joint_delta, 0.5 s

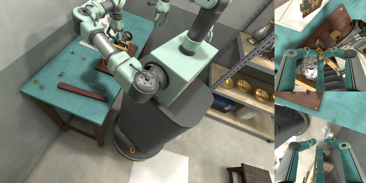R joints 133 65 -117 120 -106 113 -89, 382 -342 1030, 0 0 -100, 21 -98 0, 27, tips 0 -22 147, 18 11 147, -18 10 147. L joints 98 2 -95 80 -114 104 -33, 499 -68 933, 0 -2 -100, 21 -98 2, 18, tips 0 18 132, 15 -8 132, -15 -8 132. Torso joints 308. Base. Camera -83 478 1522, 27 -50 -83, -71 -68 18

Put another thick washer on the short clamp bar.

R500500500500500500500499i500500500m500500500 L500500500500500500500509t500505500i504497500m495497500 B500500500
